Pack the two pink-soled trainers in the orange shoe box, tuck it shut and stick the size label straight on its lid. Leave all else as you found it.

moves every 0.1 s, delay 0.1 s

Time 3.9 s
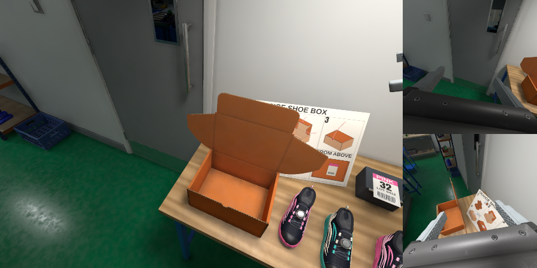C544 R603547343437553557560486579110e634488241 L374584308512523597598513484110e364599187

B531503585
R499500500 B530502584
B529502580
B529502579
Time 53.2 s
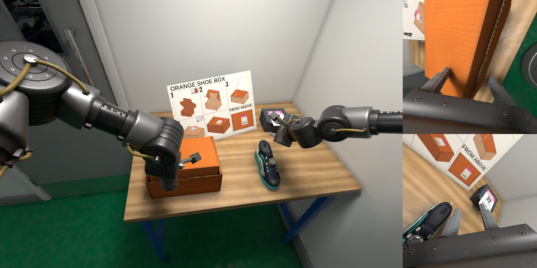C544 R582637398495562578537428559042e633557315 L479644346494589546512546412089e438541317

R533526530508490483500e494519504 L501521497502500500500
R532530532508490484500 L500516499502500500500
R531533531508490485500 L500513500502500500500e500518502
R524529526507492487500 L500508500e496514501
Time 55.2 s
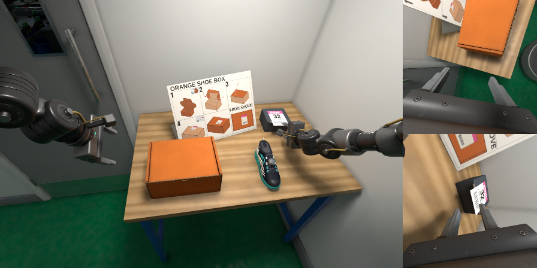C544 R602655417498550587498413550042e626572319 L435614351518587545512544411088e376530289

hold
hold
hold
hold
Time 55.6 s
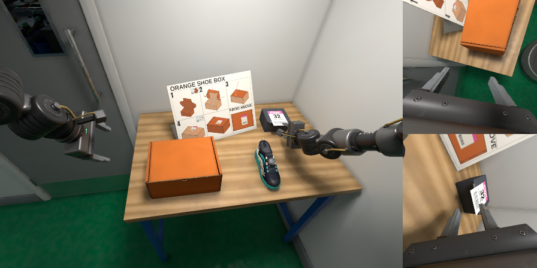C544 R602655417498550587498413550042e625572319 L432612352519587545512544411088e372530285

hold
hold
L500500500
hold
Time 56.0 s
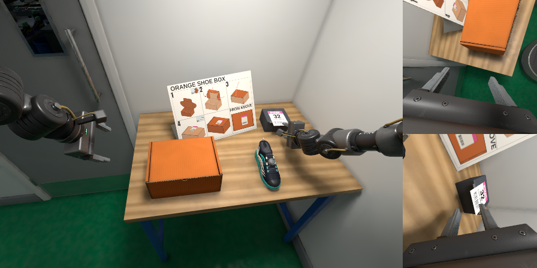C544 R602655417498550587498413550042e626572319 L432612352519587545512544411088e372530286

L499501500
hold
L499500500
hold
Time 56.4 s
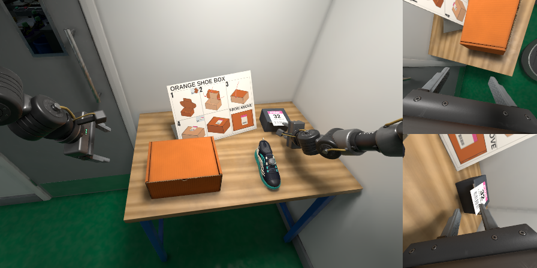C544 R602655417498550587498413550042e626572319 L432612352519587545512544411088e372530286

R501502506
R502507515
R501509523
R501507525
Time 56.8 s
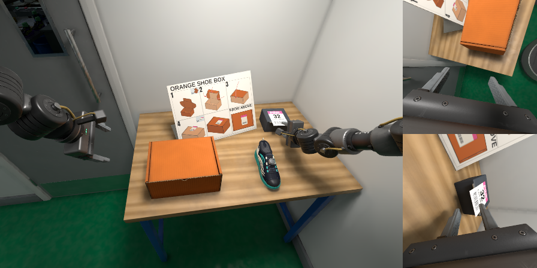C544 R602656420498550587498413550042e624574321 L432612352519587546512544411088e372530286

R500503525
R500500523500500500500
R499497518500500500460
R500495509500500500460
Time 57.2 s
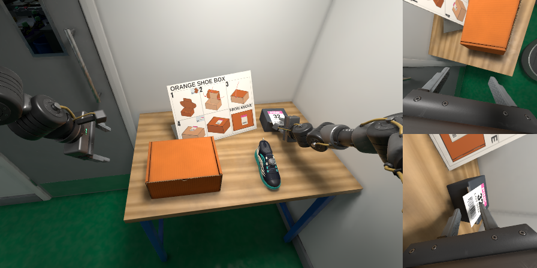C544 R602657430497550587498413550042e616578324 L432612352519587545512544411088e372530286

R500495502500500500460
R501496499500500500465
hold
hold
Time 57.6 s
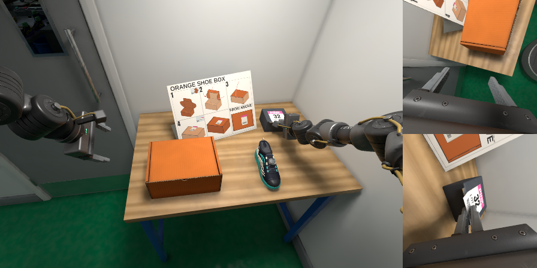C544 R602656431497550587499413550002e615578325 L432612352519587545512544411088e372530286

hold
hold
hold
hold
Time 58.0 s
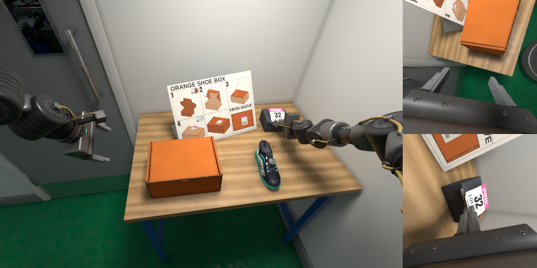C544 R602655431497549587499413549000e615578325 L432612352519587545512544411088e372530286

R500495498
R500486495
R501473487
R501465477
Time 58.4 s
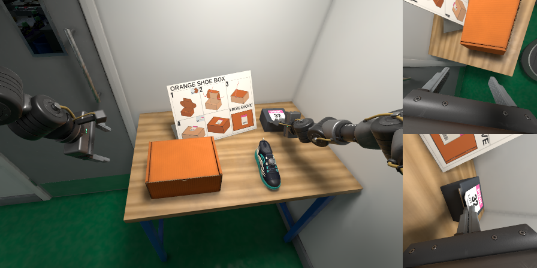C544 R602652430497550587498413550000e617575324 L432612352519587545512544411088e372530285

R501461466
R501461458
R499463454e541476466
R495464455e538481463
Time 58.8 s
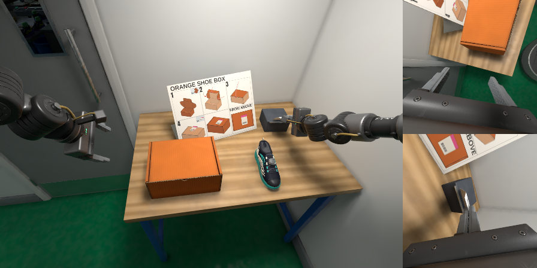C544 R603638417497550587498413550000e630563317 L432612352519587545512544411088e372530286

R485468457499499500500e528484471
R474472459498499500500
R460482464497499500500
R452488470497499500500
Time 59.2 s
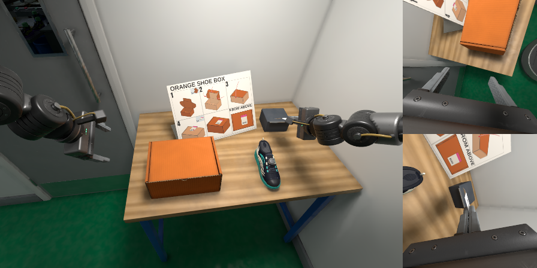C544 R596626400497551586498414551000e641556306 L432612352519587545512544411088e372530286

R446493475497498500500
R445495477497498500500
R444496478497498500500e469489532
R443497477497498499500e459486537
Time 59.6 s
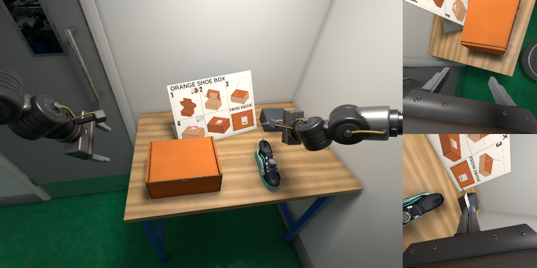C544 R576623390495555584497416554000e637553310 L432612352519587545512544411088e372530285

R444498479497499499500e449486541
R444498481498499500500e441487542
R443499482498499500500e429488542
R443500482498499500500e419488539
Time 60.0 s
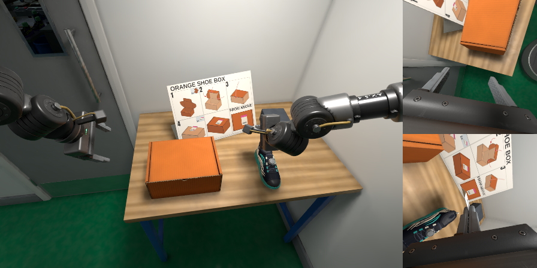C544 R555622382493557582496418557000e620548325 L432612352519587545512544411088e372530286

R442501483e407486534
R442502484499500500500e402484526
R442502486499500499500e399479515
R442503486e398474503
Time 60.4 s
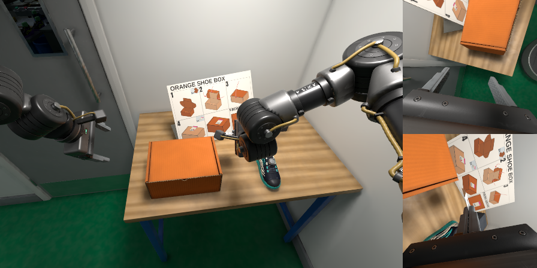C544 R533623375492558581495419558000e588543338 L432612352519587545512544411088e372530285

R442504486500499499500e403477494
R442504486e410482486
R444503486e427492484
R446503487e441501484
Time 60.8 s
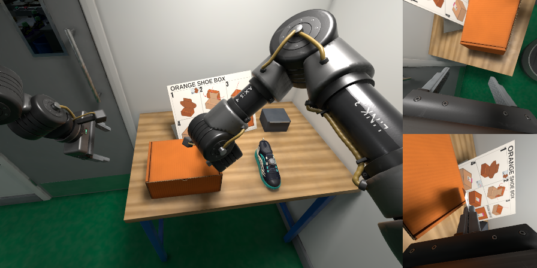C544 R510624370491559581493419558000e551535337 L432612352519587545512544411088e373530286

R454503489500499500500e457507487
R465503491e470506490
R481501495
hold
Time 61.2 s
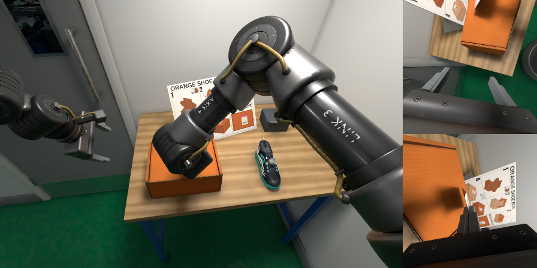C544 R494625366491558581493419558000e532536332 L432612352519587545512544411088e373530286

hold
hold
hold
R501506501
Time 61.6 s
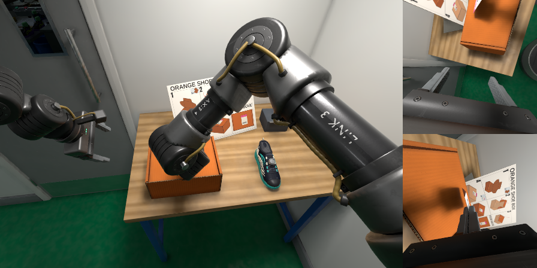C544 R493625366491558581493419558000e530537331 L432612352519587545512544411088e372530286

R501512501
R501518498
R501520494
R502522490
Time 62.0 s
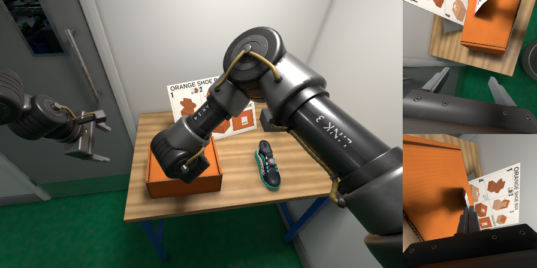C544 R493630366491559581493419558000e530540331 L432612352519587545512544411088e372530286

R502522488
R501522488
R501520491
R501516494
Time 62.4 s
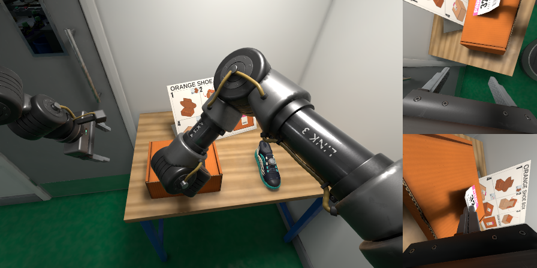C544 R494638362490558581493419558000e526548331 L432612352519587545512544411088e372530286

R501512497500500500516
hold
R500503499
hold
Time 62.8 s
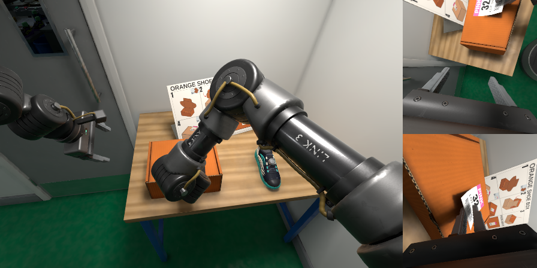C544 R494642361490558581493419558016e525552330 L432612352519587545512544411088e372530286

R500500500
R500497501
R500496503
R500495503
